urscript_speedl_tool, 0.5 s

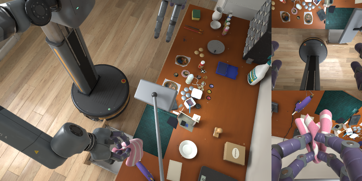R -56 786 110, 56 83 2, -3 0 100, 0, tips 22 -15 175, 22 3 174, -22 8 175, -22 -10 175. L 127 520 539, 0 100 0, -39 0 -92, 151, tips 22 88 176, 22 -88 176, -22 -88 176, -22 88 176. Camera 1947, -1 91 42, 100 1 0

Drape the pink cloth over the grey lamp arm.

speedl(in_tool([-0.002, -0.002, -0.004, 0.01, 0.00, 0.00]), a=5) # right
rq_move(255) # right
set_thumb([0.000, 0.000, 0.000]) # right
set_index([0.000, 0.000, 0.000]) # right
set_middle([0.000, 0.000, 0.000]) # right
set_ring([0.000, 0.000, 0.000]) # right
speedl(in_tool([0.000, 0.000, 0.000, 0.00, 0.00, 0.00]), a=5) # left
rq_move(0) # left
set_thumb([0.000, 0.000, 0.000]) # left
set_index([0.000, 0.000, 0.000]) # left
set_middle([0.000, 0.000, 0.000]) # left
set_ring([0.000, 0.000, 0.000]) # left
